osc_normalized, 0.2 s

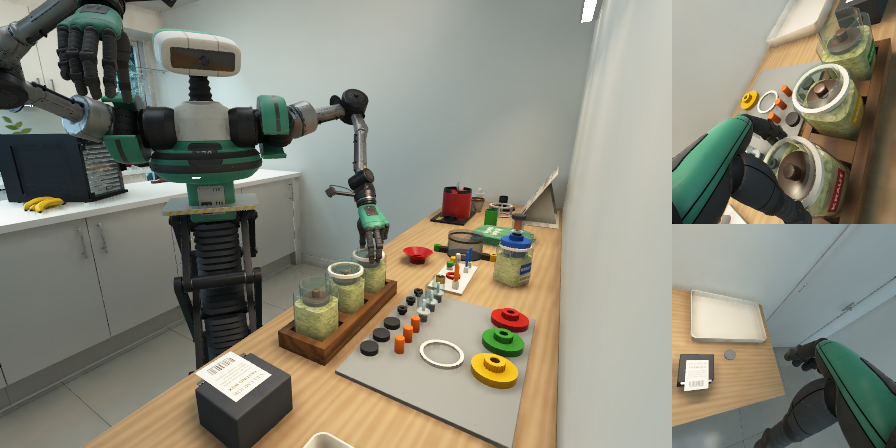R 500 -95 546, 0 0 -100, 100 0 0, 96, tips 15 -12 123, 21 106 124, 4 106 125, -13 107 122, -28 104 102. L 287 424 143, 1 1 -100, -100 4 -1, 90, tips 14 7 124, 24 -98 126, 6 -98 125, -10 -43 55, -22 -42 51. Base. Camera 1147 64 491, -92 28 -27, 29 96 -1

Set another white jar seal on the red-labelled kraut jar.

[0.000, 0.000, 0.000, 0.000, 0.000, 0.000, -1.00, 0.000, 0.000, 0.000, 0.000, 0.000, 0.000, 0.000, 0.000, 0.000, 0.000, 0.000, 0.000, 0.000, 0.000, 0.000, -0.004, 0.003, 0.031, 0.000, 0.000, 0.000, -1.00, 0.007, 0.018, -0.006, 0.001, -0.035, -0.001, 0.000, -0.040, 0.000, 0.001, 0.008, 0.008, -0.002, 0.007, 0.005, 0.000, 0.000, 0.000]
